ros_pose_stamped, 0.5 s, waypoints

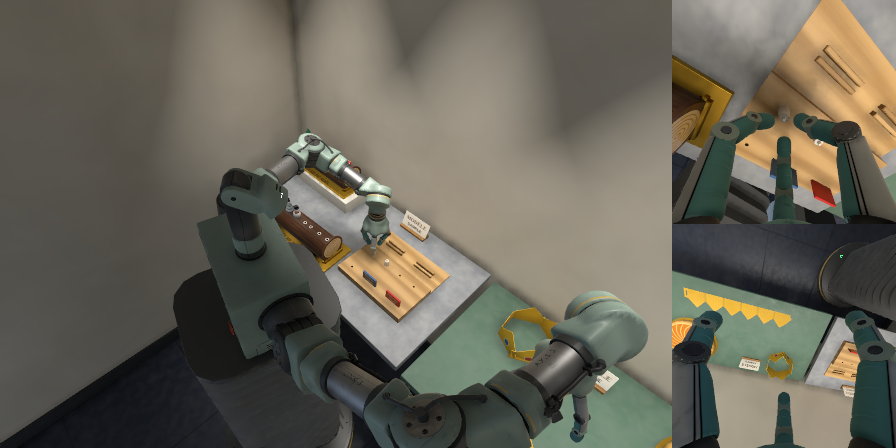R 387 -506 467, 0 0 -100, 0 100 0, 142, tips 0 -82 147, 71 41 147, -71 41 147. L 486 192 85, 0 0 -100, 99 -12 0, 26, tips 0 21 147, 18 -10 147, -18 -10 147. Base. Camera -54 -579 1193, 30 61 -73, 89 -45 -1
right_pose: {position: {x: 0.3872, y: -0.5063, z: 0.4670}, orientation: {x: -0.001, y: -1.000, z: -0.001, w: 0.000}}
right_gripper: {position: 0.1421}
right_thumb: {thumb_x: 0.0000, thumb_y: -0.0818, thumb_z: 0.1467}
right_index: {index_x: 0.0707, index_y: 0.0408, index_z: 0.1467}
right_middle: {middle_x: -0.0707, middle_y: 0.0408, middle_z: 0.1467}
left_pose: {position: {x: 0.4857, y: 0.1922, z: 0.0847}, orientation: {x: -0.747, y: -0.665, z: -0.001, w: 0.001}}
left_gripper: {position: 0.0261}
left_thumb: {thumb_x: 0.0000, thumb_y: 0.0213, thumb_z: 0.1468}
left_index: {index_x: 0.0183, index_y: -0.0105, index_z: 0.1469}
left_middle: {middle_x: -0.0181, middle_y: -0.0104, middle_z: 0.1473}
base: {forward: 0.0000, left: 0.0000, turn_left: 0.000}

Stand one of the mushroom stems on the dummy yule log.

right_pose: {position: {x: 0.3869, y: -0.5061, z: 0.4671}, orientation: {x: -0.001, y: -1.000, z: -0.001, w: 0.000}}
left_pose: {position: {x: 0.4855, y: 0.1936, z: 0.0568}, orientation: {x: -0.738, y: -0.675, z: -0.001, w: 0.001}}
left_gripper: {position: 0.0189}
left_thumb: {thumb_x: 0.0000, thumb_y: 0.0163, thumb_z: 0.1468}
left_index: {index_x: 0.0143, index_y: -0.0085, index_z: 0.1469}
left_middle: {middle_x: -0.0131, middle_y: -0.0074, middle_z: 0.1473}
